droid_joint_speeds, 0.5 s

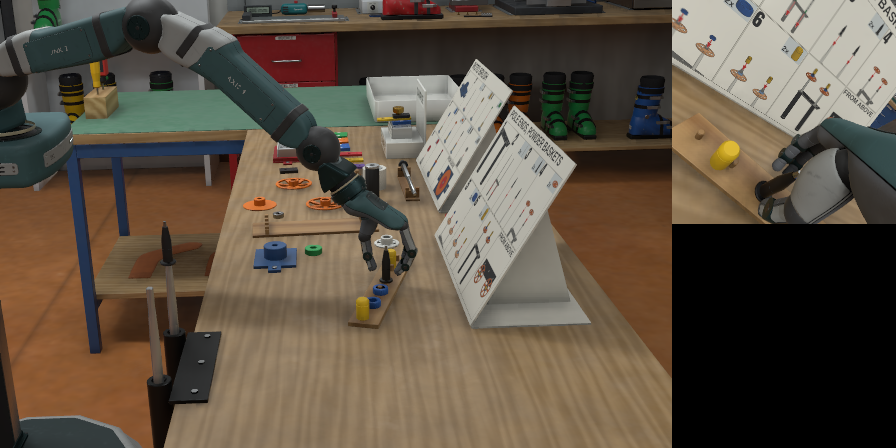R joints 18 67 64 12 0, 762 -209 40, 0 0 -100, 95 -31 0, 33, tips 15 23 125, 24 70 126, 6 71 125. Torso joints 618. Base. Camera 644 -1673 631, 2 94 -33, 100 -3 -2

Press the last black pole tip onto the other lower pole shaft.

[0.00, 0.00, 0.00, 0.00, 0.00, 0.84, 0.000, 0.018, 0.000, 0.000, -0.024, 0.000, 0.000, -0.017, 0.000, 0.000, 0.000, 0.000, 0.000]
